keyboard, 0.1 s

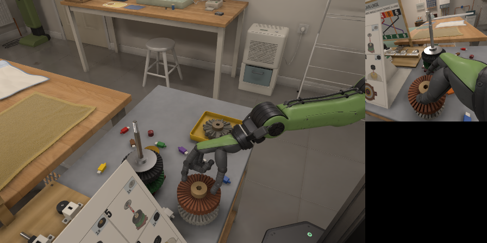R 35 498 377, -32 74 -59, -89 -2 46, 41, tips 15 8 125, 15 85 126, 7 44 75, -10 40 66. Camera 594, -1 63 78, 100 1 0

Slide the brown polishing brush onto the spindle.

> f2 s1 i2 q2 l1 x3 thumb 0 4 0 index 0 -3 0
